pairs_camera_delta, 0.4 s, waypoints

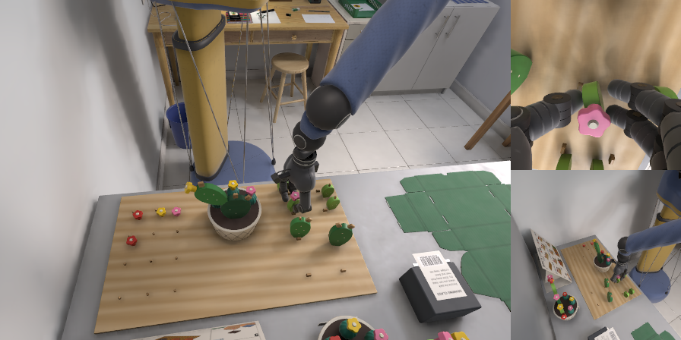R 114 93 849, -4 66 75, -36 -71 61, 23, tips 0 -24 176, 15 22 178, -15 22 178. Base. Camera 740, 4 -66 -75

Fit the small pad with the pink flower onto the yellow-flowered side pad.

grip=-13 thumb thumb_x=+0 thumb_y=+6 thumb_z=+0 index index_x=+0 index_y=-7 index_z=+0 middle middle_x=+0 middle_y=-7 middle_z=+0 | base forward=+0 left=+0 turn_left=+0.0
